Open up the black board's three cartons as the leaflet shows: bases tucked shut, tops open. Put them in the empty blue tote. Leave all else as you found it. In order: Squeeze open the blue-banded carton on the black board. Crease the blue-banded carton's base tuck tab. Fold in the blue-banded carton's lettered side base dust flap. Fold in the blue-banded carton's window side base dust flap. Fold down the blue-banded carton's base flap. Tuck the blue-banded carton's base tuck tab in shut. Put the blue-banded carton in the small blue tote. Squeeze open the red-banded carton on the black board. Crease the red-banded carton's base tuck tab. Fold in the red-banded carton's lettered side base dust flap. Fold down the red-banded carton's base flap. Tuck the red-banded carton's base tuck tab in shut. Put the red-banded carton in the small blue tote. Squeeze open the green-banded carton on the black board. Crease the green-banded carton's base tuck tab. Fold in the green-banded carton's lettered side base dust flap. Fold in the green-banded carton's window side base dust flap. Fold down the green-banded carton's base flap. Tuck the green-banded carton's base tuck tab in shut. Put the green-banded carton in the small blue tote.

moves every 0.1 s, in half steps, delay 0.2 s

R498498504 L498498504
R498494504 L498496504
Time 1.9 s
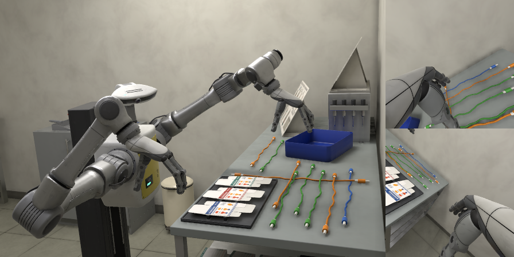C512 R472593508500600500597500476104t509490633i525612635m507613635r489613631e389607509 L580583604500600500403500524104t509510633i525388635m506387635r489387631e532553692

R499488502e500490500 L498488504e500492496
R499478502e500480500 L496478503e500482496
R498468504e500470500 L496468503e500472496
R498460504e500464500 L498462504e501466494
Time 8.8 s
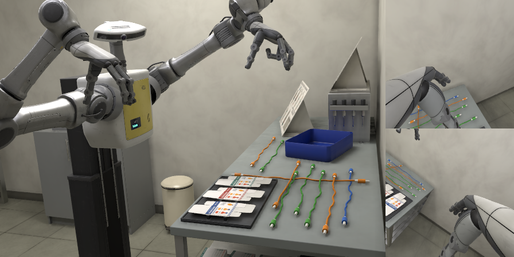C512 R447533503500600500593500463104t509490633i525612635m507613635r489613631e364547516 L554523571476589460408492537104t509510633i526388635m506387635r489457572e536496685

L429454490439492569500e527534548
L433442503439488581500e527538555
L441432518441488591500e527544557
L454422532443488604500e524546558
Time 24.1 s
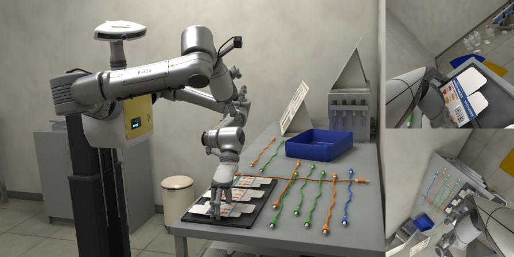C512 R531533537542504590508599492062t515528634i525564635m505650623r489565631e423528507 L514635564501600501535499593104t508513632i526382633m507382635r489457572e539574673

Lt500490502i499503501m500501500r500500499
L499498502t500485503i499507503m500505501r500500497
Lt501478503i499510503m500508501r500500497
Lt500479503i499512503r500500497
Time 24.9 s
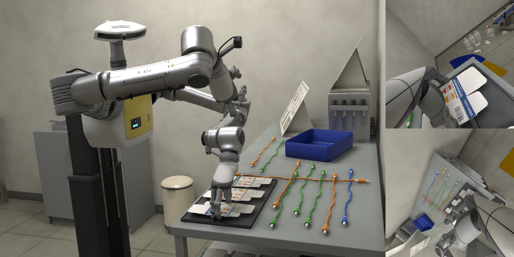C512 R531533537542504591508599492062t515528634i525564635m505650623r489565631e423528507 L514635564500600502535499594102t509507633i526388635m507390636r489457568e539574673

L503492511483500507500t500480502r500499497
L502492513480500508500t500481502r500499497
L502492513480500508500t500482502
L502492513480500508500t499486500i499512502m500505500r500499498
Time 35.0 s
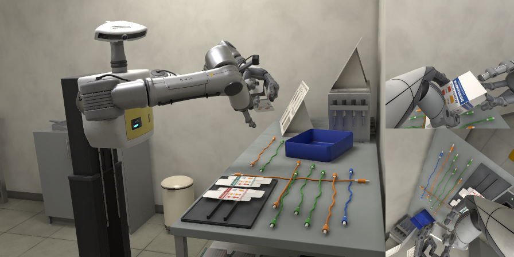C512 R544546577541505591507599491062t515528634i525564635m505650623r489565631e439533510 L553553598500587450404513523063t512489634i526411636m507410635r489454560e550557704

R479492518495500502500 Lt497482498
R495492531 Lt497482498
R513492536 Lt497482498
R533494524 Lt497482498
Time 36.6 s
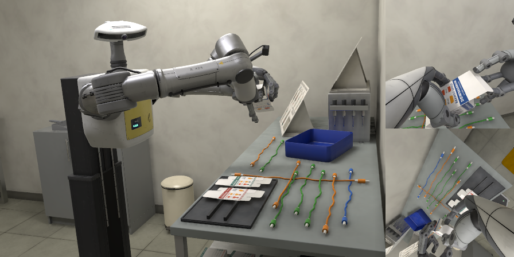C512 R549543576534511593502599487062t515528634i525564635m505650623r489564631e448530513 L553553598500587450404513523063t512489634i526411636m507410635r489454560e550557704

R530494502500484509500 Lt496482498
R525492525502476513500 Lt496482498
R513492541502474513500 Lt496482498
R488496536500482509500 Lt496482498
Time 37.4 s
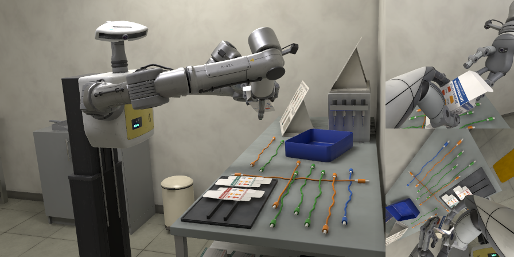C512 R554541581509512599492599488062t515528634i525564635m505650623r489564631e466529523 L553553598500587450404513523063t512489634i526411636m507410635r489454560e550557704

R493506517498526487500 Lt496482498
R496506516498528483500 Lt496482498
R495506513499528484500 Lt496482498
R495508509504528484500 Lt496482498
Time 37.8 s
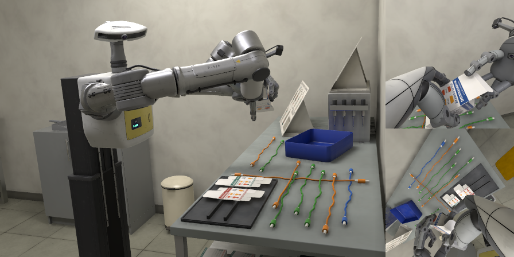C512 R549543584520513597496599488062t515528634i525564635m505650623r489564631e457529517 L553553598500587450404513523063t512489634i526411636m507410635r489454560e550557704

R495510504507522486500 Lt496482498
R496516495510510489500 Lt496482498
R495516493510502494500 Lt496482498
R497510496 Lt496482498
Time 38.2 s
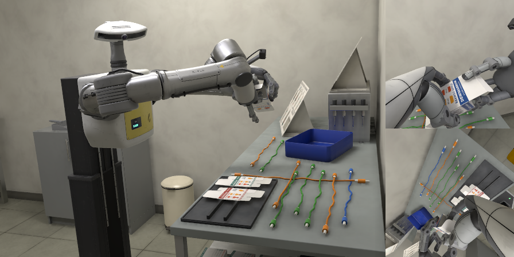C512 R549544585540507592506599490062t515528634i525564635m505650623r489564631e447531513 L553553598500587450404513523063t512489634i526411636m507410635r489454560e550557704

Lt496482498
Lt496482498
Lt496482498
R496502500505500498500 Lt496482498
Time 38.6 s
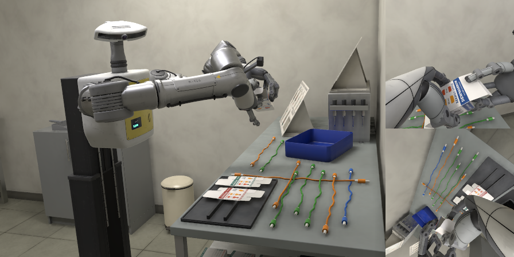C512 R549547584541502591508600495062t515528634i525564635m505650623r489564631e445535511 L553553598500587450404513523063t512489634i526411636m507410635r489454560e550557704

R496514491515500492500 Lt496482498
R496522486523498487500 Lt496482498
R495524488523498490500 Lt495482498
R495524493517500493500 Lt495482498
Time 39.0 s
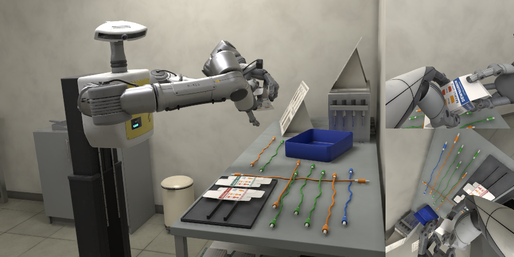C512 R549548583541496591511599500063t515528634i525564635m505650623r489564631e443538511 L553553598500587450404513523063t512489634i526411636m507410635r489454560e550557704

R497520496512500495500 Lt495482498
R498516499503500499500 Lt495482498
R499514502489500503500 Lt495482498
R500510504484502505500 Lt495482498
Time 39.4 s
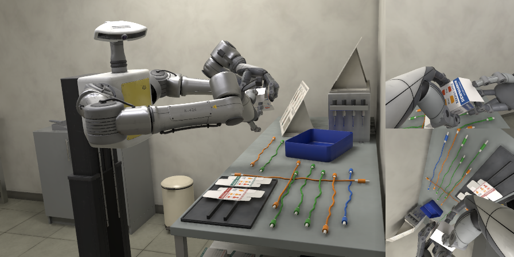C512 R548552581539482590516598513063t515528634i525564635m505650623r489564631e440549509 L553553598500587450404513523063t512489634i526411636m507410635r489454560e550557704

R502506510486502504500e512472504 Lt495482498
R499498506486500504500e513472505 Lt495482498
R490488488486500506500 Lt495482498
R484480474484502505500 Lt495482498
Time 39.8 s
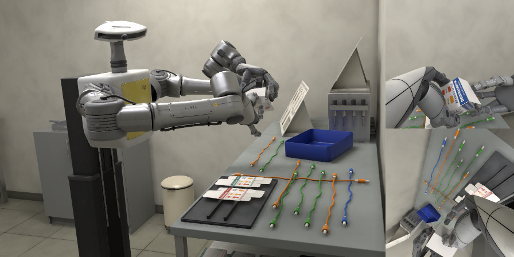C512 R549556581540490591514599505062t515528634i525564635m505650623r489564631e441545509 L553553598500587450404513523063t512489634i526411636m507410635r489454560e550557704

R483470468484502505500 Lt495482498
R484462471486502504500 Lt495482498
R488450485489500503500 Lt495482498
R493450496492500503500 Lt495482498
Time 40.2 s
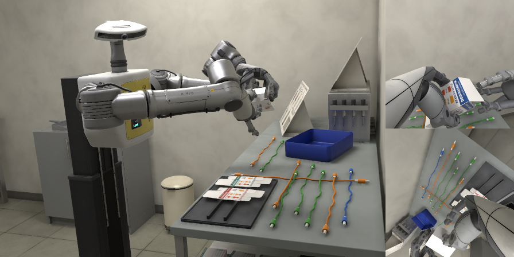C512 R546553576541502591510599493062t515528634i525564635m505650623r489564631e439537509 L553553598500587450404513523063t512489634i526411636m507410635r489454560e550557704

R498470504 Lt495482498
Lt495482498
Lt495482498
Lt495482498
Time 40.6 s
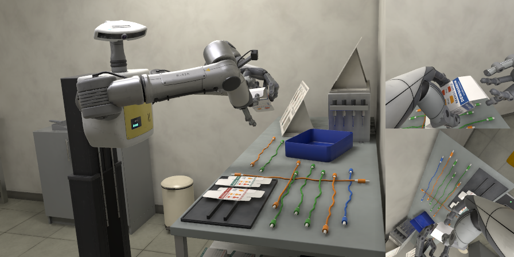C512 R545544573542508591508599488062t515528634i525564635m505650623r489564631e438531510 L553553598500587450404513523063t512489634i526411636m507410635r489454560e550557704

Lt495482498
Lt495482498
R501500514495500502500 Lt495482498
R507502526489500503500 Lt495482498
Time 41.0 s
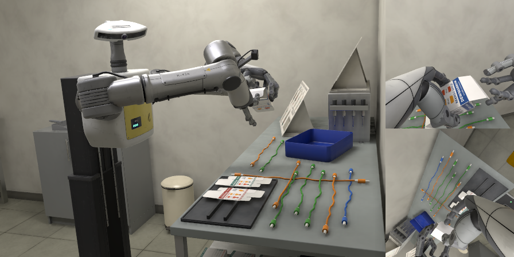C512 R545544573542508591508599488062t515528634i525564635m505650623r489564631e438531510 L553553598500587450404513523063t512489634i526411636m507410635r489454560e550557704

R508508527 Lt495482498
R508514524 Lt495482498
R506514519 Lt495482498
R503508515 Lt495482498
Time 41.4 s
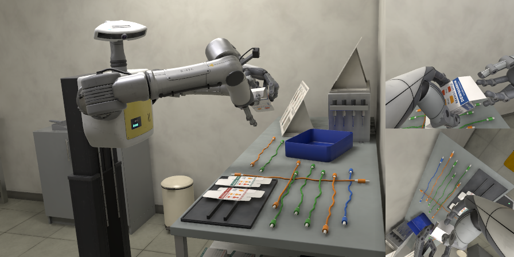C512 R546546577541512590507598483062t515528634i525564635m505650623r489564631e441530511 L553553598500587450404513523063t512489634i526411636m507410635r489454560e550557704

R501500514497500501500 Lt495482498
R500492513496500500500 Lt495482498
R500488513493502501500 Lt495482498
R501490512492502503500 Lt495482498
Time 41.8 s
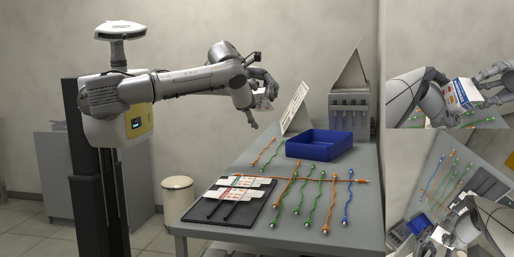C512 R548548580541513590506598483062t515528634i525564635m505650623r489564631e444531511 L553553598500587450404513523063t512489634i526411636m507410635r489454560e550557704

R501496512491502504500e517478511 Lt495482498
R502500513488500505500 Lt495482498
R502502513486500504500 Lt495482498
R502504510489502503500 Lt494482498
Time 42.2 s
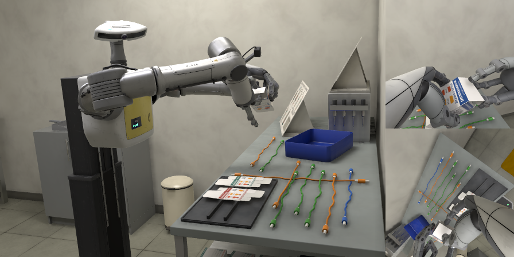C512 R548547582542519589505597477062t515528634i525564635m505650623r489565631e445527513 L553553598500587450404513523063t512489634i526411636m507410635r489454560e550557704

R502504510492502503500i500501500 Lt494482498
R500502509492500503500 Lt494482498i500506499
R501500507492500503500 Lt494482498
R499502506493502501500 Lt494482498
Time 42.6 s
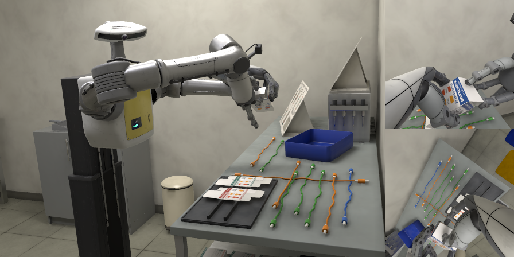C512 R549548583542527587502595470062t515528634i525564635m505650623r489565631e448523514 L553553598500587450404513523063t512489634i526411636m507410635r489454560e550557704

R499502506i500499500 Lt494482498
Lt494482498
R496504500504498500500 Lt494482498
R491506491508498497500 Lt494482498
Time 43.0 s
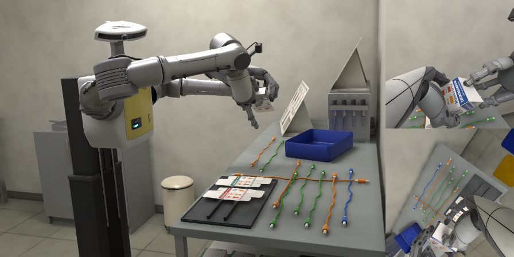C512 R549549584543531585501594466064t515527634i525565635m505650623r489565631e449522515 L553553598500587450404513523063t512489634i526411635m507410635r489454560e550557704

R487504482514498496500 Lt494482498
R484502478516498495500 Lt494482498m500509499
R488500485512500495500 Lt494482498
Lt494482498
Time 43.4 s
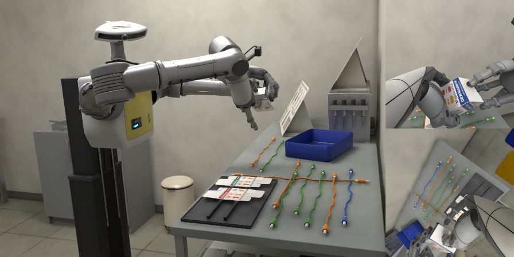C512 R548550581542525587503596471063t515527634i525564635m505650623r489565631e446525513 L553553598500587450404513523063t512490634i526411635m507410635r489454560e550557704

Lt494482498
Lt494482498
Lt494482498
Lt495482498
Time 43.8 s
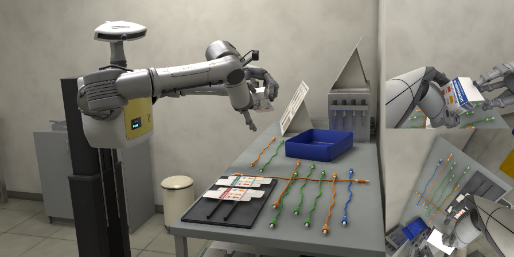C512 R546550579542519588505597476062t515528634i525564635m505650623r489565631e443528512 L553553598500587450404513523063t512489634i526411635m508410635r489454560e550557704

R496500503 Lt495482498m500510498
R496500503 Lt495482498
Lt495482498
Lt495482498
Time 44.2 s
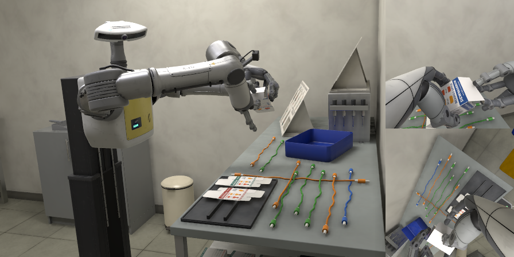C512 R546550579542519588505597476062t515528634i525564635m505650623r489565631e443528512 L553553598500587450404513523063t512489634i526411635m508410635r489454560e550557704

Lt495482498
Lt495482498
R499500502503498499500 Lt495482498
R500506500511498497500 Lt495482498
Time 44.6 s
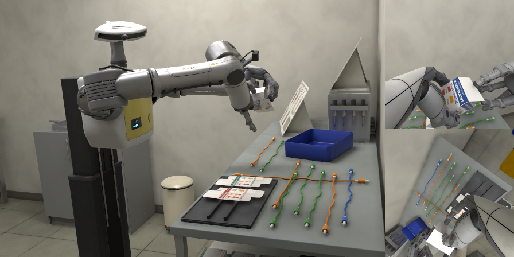C512 R546550579542519588505597476062t515528634i525564635m505650623r489565631e442528512 L553553598500587450404513523063t512489634i526411635m508410635r489454560e550557704

R502512496516498495500 Lt495482498
R503516495517498493500 Lt495482498
R499508493514500494500 Lt495482498
R490486484503500499500 Lt495482498
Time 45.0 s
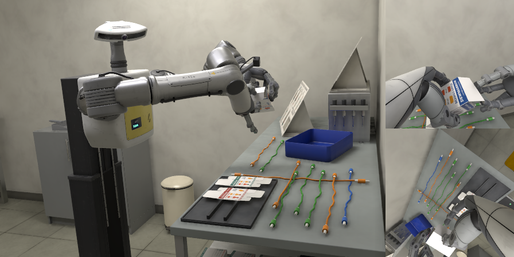C512 R547552578541511590507599485062t515528634i525564635m505650623r489565631e442532511 L553553598500587450404513523063t512489634i526411635m508410635r489454560e550557704

R486464479492500503500 Lt495482498
R489448487489502503500 Lt495482498
R492450498490502502500 Lt495482498
R496472503 Lt495482498
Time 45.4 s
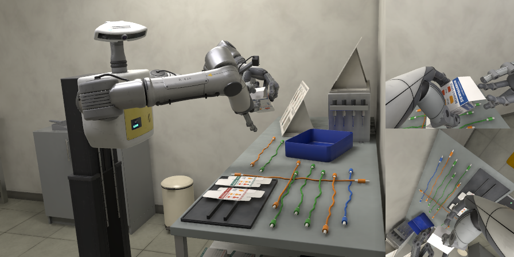C512 R545548574542510590508599485062t515528634i525564635m505650623r489565631e439533510 L553553598500587450404513523063t512489634i526411635m508410635r489454560e550557704

Lt495482498
R501498503 Lt495482498
Lt495482498
Lt495482498
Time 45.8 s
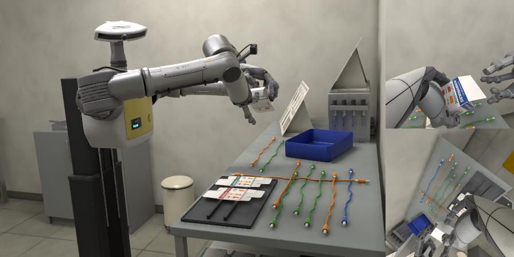C512 R545543574542513590507598482062t515528634i525564635m505650623r489565631e439529510 L553553598500587450404513523063t512489634i526411635m508410635r489454560e550557704

Lt495482498
R497496505 Lt495482498
Lt496482498
Lt496482498
Lt496482498
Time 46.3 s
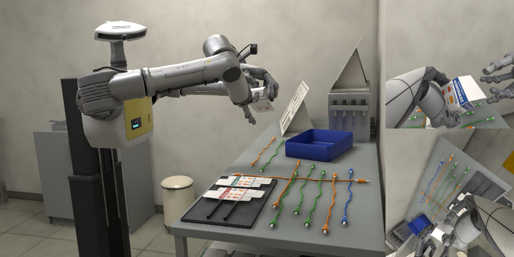C512 R545543574542513590507598482062t515528634i525564635m505650623r489565631e439528510 L553553598500587450404513523063t512489634i526411635m508410635r489454560e550557704

Lt496482498
R499498506 Lt496482498
R502502513 Lt496482498
R507506522497500501500 Lt496482498
R508512524 Lt496482498
R508518523497500501500e518502505 Lt496482498
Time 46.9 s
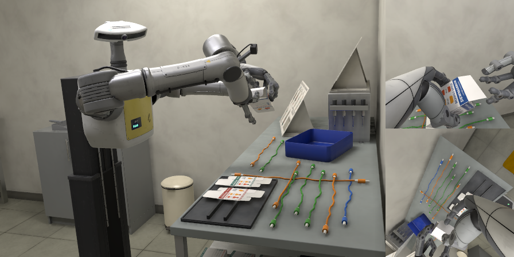C512 R545543575542513590507598482062t515528634i525564635m505650623r489565631e440529511 L553553598500587450404513523063t512489634i526411635m508410635r489454560e550557704

R506516519e512498504 Lt496482498
R502508517e513498505 Lt496482498
R501500516e512500504 Lt496482498
R501492514497500501500e515496506 Lt496482498
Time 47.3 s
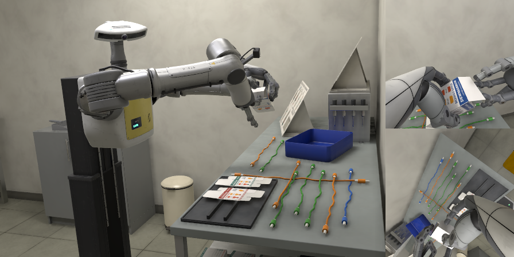C512 R547547579542515589507598481062t515528634i525564635m505650623r489565631e443528512 L553553598500587450404513523063t512489634i526411635m508410635r489454560e550557704

R501490512493502501500e519494508 Lt496482499
R501490512492502503500e516488508 Lt496482499
R501494512489502503500 Lt496482498
R501500512486502504500i500501500 Lt496482498m499510498
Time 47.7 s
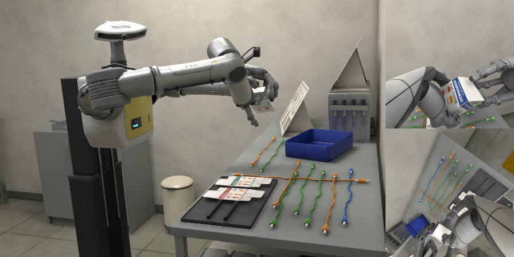C512 R548546581542517589506597478062t515528634i525564635m505650623r489565631e444527512 L553553598500587450404513523063t512489634i526411635m508410635r489454560e550557704

R501504512488500505500 Lt496482498
R502504510491500504500 Lt496482498
R503504508490502502500 Lt497482498
R503504508490502502500i500499500 Lt497482498
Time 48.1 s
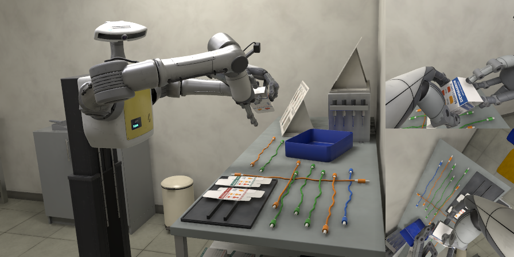C512 R548547583543526587503596471063t515528634i525565635m505650623r489565631e447523514 L553553598500587450404513523063t512489634i526411635m507410635r489454560e550557704

R500500509492500503500 Lt497482498
R499500506494500503500 Lt497482498
R499502506 Lt497482498
Lt497482498
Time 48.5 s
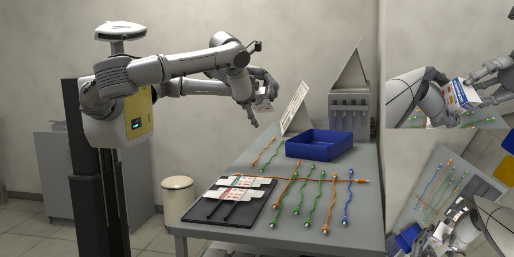C512 R549548584543532585501593465063t515528634i525564635m505650623r489565631e449521516 L553553598500587450404513523063t512489634i526411635m507410635r489454560e550557704

R495502497504500497500 Lt497482498
R489504490509500496500 Lt497482498
R487504482514498496500 Lt497482498
R484500478516498495500 Lt497482498
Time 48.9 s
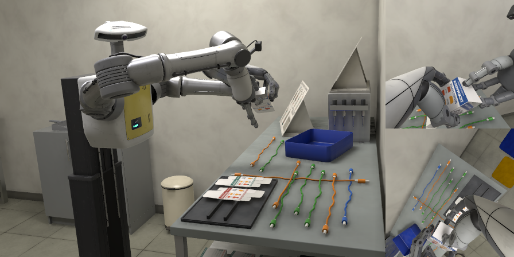C512 R549549584543532585501593464063t515528634i525564635m505650623r489565631e449521515 L553553598500587450404513523063t512489634i526411635m507410635r489454560e550557704

R488500485512498495500 Lt497482498
Lt497482498
R498498504 Lt497482498
Lt497482498
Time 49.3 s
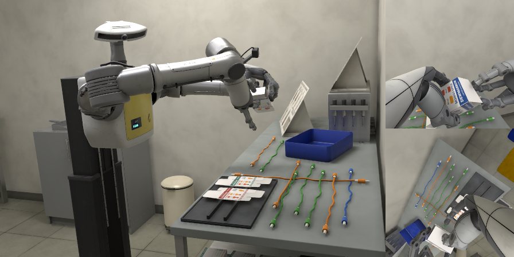C512 R546549580543522588504596474062t515528634i525564635m505650623r489565631e443526512 L553553598500587450404513523063t512489634i526411635m507410635r489454560e550557704

Lt497482498
R497508501505500498500 Lt497482498
R496520498511498497500 Lt497482498
R499520502511498497500 Lt497482498
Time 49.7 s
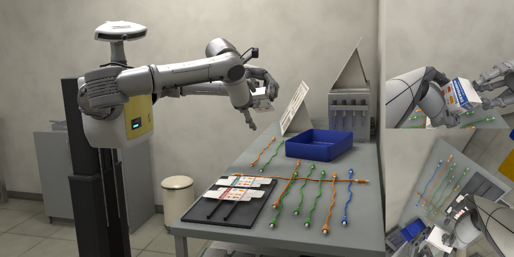C512 R546549580542522588504596474062t515528634i525564635m505650623r489565631e443526512 L553553598500587450404513523063t512489634i526411635m507410635r489454560e550557704

R503512511509498496500 Lt497482498
R504508518506500497500 Lt497482498
R503508520505500498500 Lt497482498
R504508518 Lt497482498
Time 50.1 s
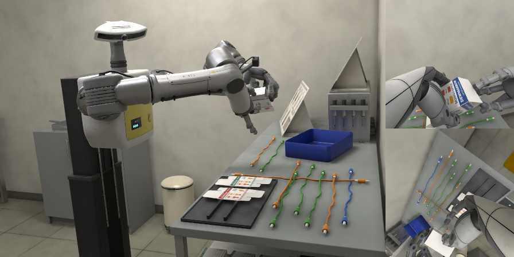C512 R546553580542514590507598481062t515528634i525564635m505650623r489565631e442531511 L553553598500587450404513523063t512489634i526411635m507410635r489454560e550557704

R504510518 Lt497482498
R505508516 Lt497482498
R504506514 Lt497482498
R501504512 Lt497482498
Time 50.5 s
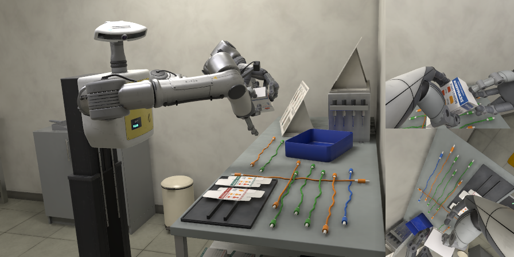C512 R547555583542511590508598484062t515528634i525564635m505650623r489565631e443534511 L553553598500587450404513523063t512490634i526411635m507410635r489454560e550557704

Lt497482498
R499500506 Lt497482498
Lt497482498
Lt497482498
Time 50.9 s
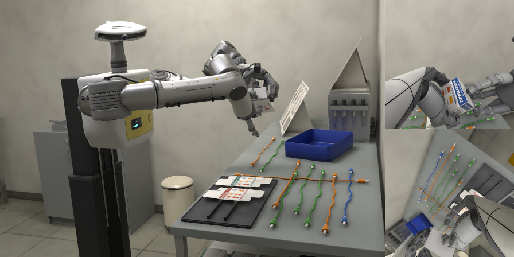C512 R548556584542511590508598484063t515527634i525564635m505650623r489565631e444534511 L553553598500587450404513523063t512490634i526411635m507410635r489454560e550557704

R496496503 Lt497482498
R494490495497500501500 Lt497482498
R487480477 L501498507t497482498i499506500e501496507
R481470458 L507498517t497482498
R474464441 L515498533503502499500t497482498
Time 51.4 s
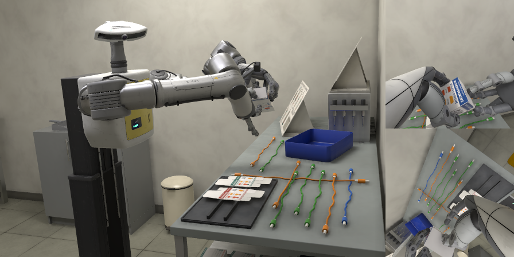C512 R547554583542512590508598484063t515528634i525564635m505650623r489565631e444534511 L553553598500587450404513523063t512490634i526411635m507410635r489454560e550557704

R469462430503500499500e462488491 L522500548505504498500t497482498
R468462422504500500500 L534500565508506497500t497482498
R468460420505500498500 L542502579508506497500t496482498
R469460418505500498500 L549502587510506498500t496482498
